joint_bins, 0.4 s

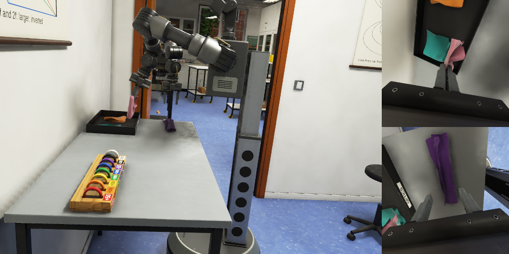R joints 105 14 -109 138 -69 -2 109, 342 -122 152, 0 1 -100, -98 -22 0, 61. L joints 112 1 -115 108 -70 -6 118, 523 52 191, 36 9 -93, -91 -21 -37, 3. Torso joints 801. Base. Camera 91 1653 464, 6 -97 -25, -99 -9 9

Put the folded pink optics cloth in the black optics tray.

128 128 128 127 128 128 128 141 128 129 128 128 128 128 127 0 128 128 128 114
